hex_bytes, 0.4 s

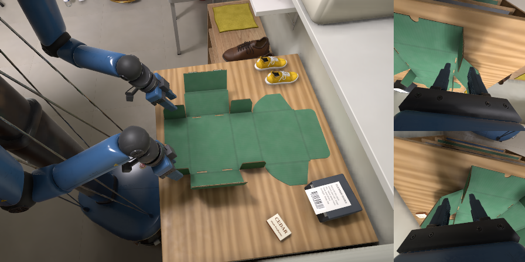R -104 748 269, 31 95 2, -45 13 89, 46. L -124 760 535, 47 88 4, -8 0 100, 42. Base. Camera 868, -4 88 48, 100 4 0

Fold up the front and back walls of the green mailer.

7B18D57FF82277E67389D8607FD9428086307F7955800800800
